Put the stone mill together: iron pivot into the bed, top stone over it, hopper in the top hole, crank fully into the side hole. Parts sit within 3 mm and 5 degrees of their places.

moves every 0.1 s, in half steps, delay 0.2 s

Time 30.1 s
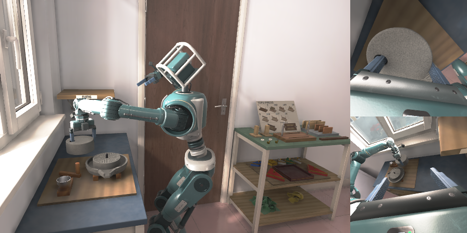C514 R444546637431546444444516582110e517569715 L380620549501600499574499567102e433558496

L540464490497466503500
L540466490499466504500
L540468490497464503500
L538468489497464501500
L540470490497466501500
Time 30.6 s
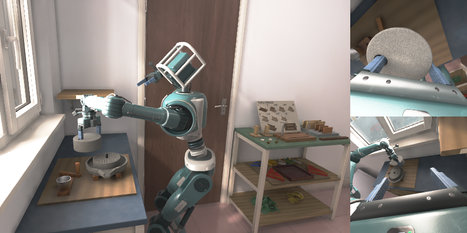C514 R444546637431546444444516582110e517569715 L391615546501600499547500588102e438554488

L540474490497466501500
L542476490497464501500e520476482
L541478492497464501500
L541482492497466501500
L540490492496466500500
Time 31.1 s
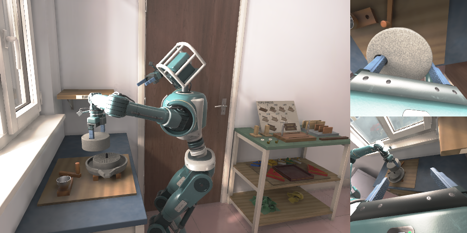C514 R444546637431546444444516582110e517568715 L402612543501600499514501599102e443550481

L533496493496468500500
L526502495496472500500
L514504497497478501500
L509504499498482499500
L504504500496490499500
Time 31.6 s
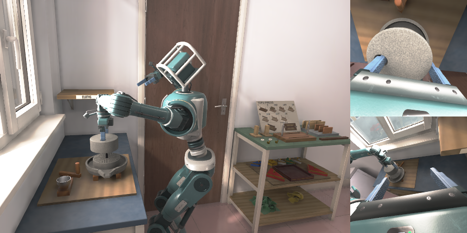C514 R444546637431546444444515582110e517568714 L411613541500600499482501598102e447549476

L502502501496496500500
L502496501
hold
hold
hold
